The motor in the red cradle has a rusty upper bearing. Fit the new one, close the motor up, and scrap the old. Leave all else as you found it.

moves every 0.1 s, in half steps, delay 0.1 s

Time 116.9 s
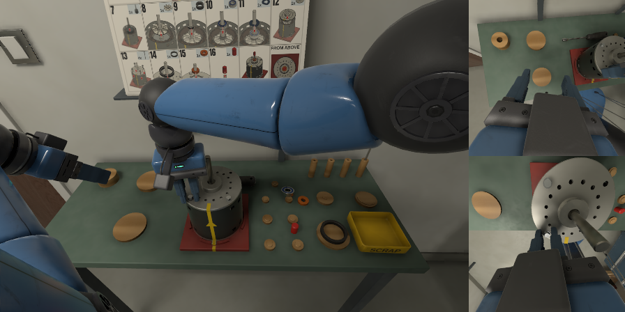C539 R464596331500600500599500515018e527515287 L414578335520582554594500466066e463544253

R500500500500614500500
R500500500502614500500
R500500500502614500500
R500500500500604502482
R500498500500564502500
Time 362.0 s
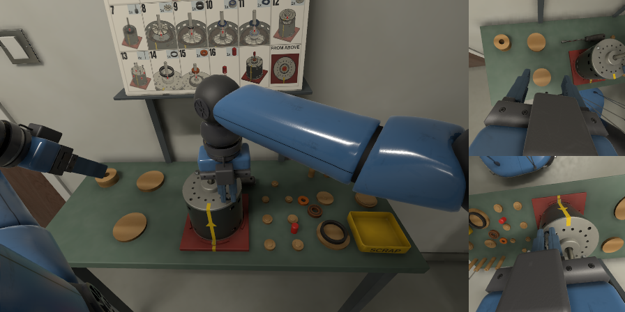C539 R486595330500600500400500496009e547529278 L414574335520582554594500466066e463541253

hold
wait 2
R502500500500548500500
R502500500500596500500
R502500500500612500500
R502500500500614500500
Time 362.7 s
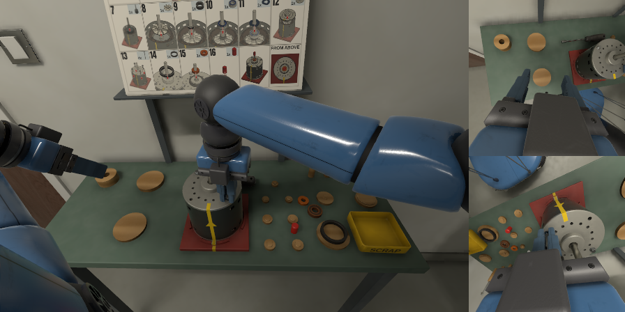C539 R486595330500600500405500532009e547529278 L414574335520582554594500466066e463541253

R502500500500614500500
R502500500500614500500
R502500500500614500500
R502500500500614500500
R502500500500614500500
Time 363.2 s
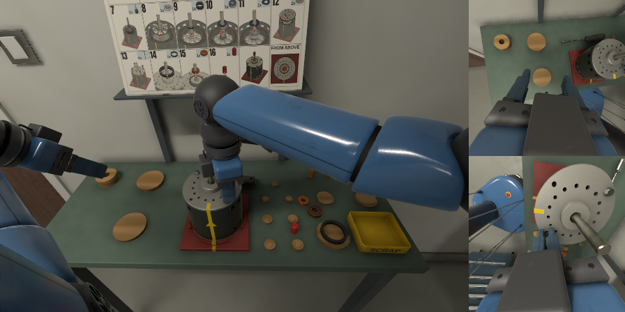C539 R485595330500600500485500599009e547529278 L414574335520582554594500466066e463541253

R502500500500614500500
R502500498500614500500
R502500498500614500500
R502500498500614500500
R502500498500612500500
